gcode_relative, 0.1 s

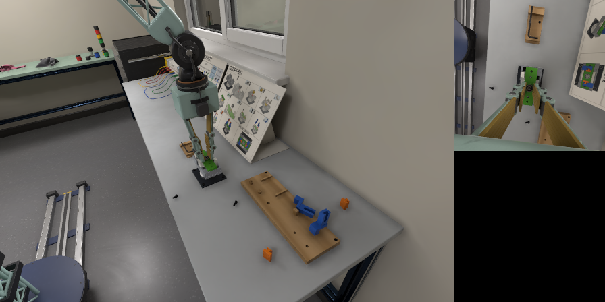R 877 -167 100, 1 -1 -100, 100 1 1, 20. Base. Camera 695 -780 557, 32 75 -58, 89 -45 -8

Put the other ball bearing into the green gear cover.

G91 G1 X-0.1 Y0.1 Z-0.7 A0.0 B0.0 C0.0 S12.7
